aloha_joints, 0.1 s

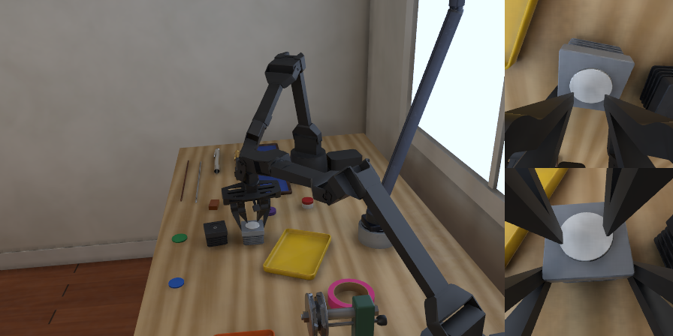R joints 44 14 121 60 27 89, 321 -108 30, 6 61 -79, 99 -11 -1, 59. L joints 62 47 48 9 69 -29, 323 -85 70, 0 -31 -95, 100 1 -1, 26. Camera 456 1008 689, -12 -91 -40, -99 16 -6
[1.079, 0.816, 0.845, 0.158, 1.210, -0.514, 0.40, 0.766, 0.252, 2.108, 1.055, 0.470, 1.561, 0.90]

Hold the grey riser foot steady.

[1.079, 0.818, 0.839, 0.158, 1.214, -0.514, 0.40, 0.766, 0.252, 2.108, 1.055, 0.470, 1.561, 0.83]
